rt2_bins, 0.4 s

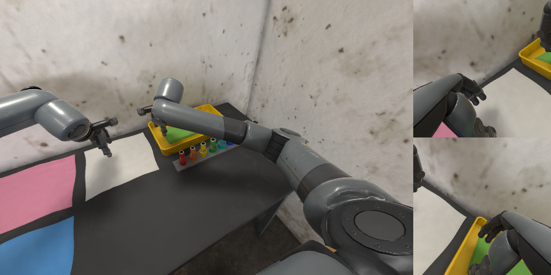R 665 -56 898, 0 6 -100, 99 14 0, 52, tips 16 12 123, 27 81 125, 6 81 125, -16 81 121. L 634 143 896, 2 -5 -100, -99 -15 -1, 52, tips 17 -12 123, 27 -81 125, 6 -81 124, -16 -81 121. Base. Camera 127 -32 1312, 68 -28 -68, -38 -92 0

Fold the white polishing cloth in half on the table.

0 122 185 120 128 128 127 118 128 128 128 128 128 128 128 128 128 128 128 128 122 184 121 128 127 128 117 128 128 128 128 128 128 128 128 128 128 128 128 128 128 128
